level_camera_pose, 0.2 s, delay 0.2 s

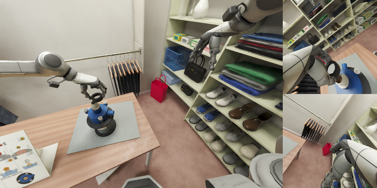R 261 173 400, 0 100 0, -13 0 99, 104, tips 9 -10 133, 25 112 135, 7 113 135, -11 113 131. L -252 369 382, 0 100 0, -92 0 -40, 52, tips 13 -17 134, 26 -84 136, 7 -85 135, -11 -47 61. Base. Camera 700, 0 68 73, 100 0 0
R565543350500600500487500599104t500500500i500500500m500500500r500500500 L437592345500600500408500460052t500500500i500500500m500500500r500500500 B500500500

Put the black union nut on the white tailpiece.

L430594342500600500415500447037t498481497i499509499m500509498
